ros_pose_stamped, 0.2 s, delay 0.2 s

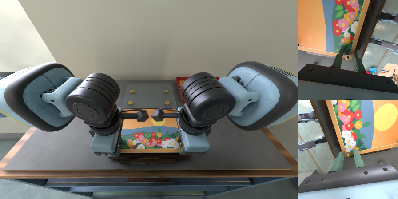R 364 -106 58, 0 -2 -100, 100 0 0, 30. L 363 101 57, 0 2 -100, -100 1 0, 30. Base. Head 0 44. Camera 219 0 400, 72 0 -69, 0 -100 0
right_pose: {position: {x: 0.3642, y: -0.1058, z: 0.0581}, orientation: {x: 0.706, y: 0.709, z: -0.006, w: 0.007}}
right_gripper: {position: 0.0301}
left_pose: {position: {x: 0.3630, y: 0.1014, z: 0.0574}, orientation: {x: -0.703, y: 0.711, z: 0.009, w: 0.006}}
left_gripper: {position: 0.0301}
base: {forward: 0.0000, left: 0.0000, turn_left: 0.000}
head: {pan: -0.001, tilt: 0.768}

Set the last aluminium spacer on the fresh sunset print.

right_pose: {position: {x: 0.3845, y: -0.1208, z: 0.1010}, orientation: {x: 0.706, y: 0.709, z: -0.006, w: 0.007}}
left_pose: {position: {x: 0.3846, y: 0.1183, z: 0.1006}, orientation: {x: -0.703, y: 0.711, z: 0.009, w: 0.006}}
base: {forward: 0.0000, left: 0.0002, turn_left: 0.000}
head: {pan: -0.003, tilt: 0.768}
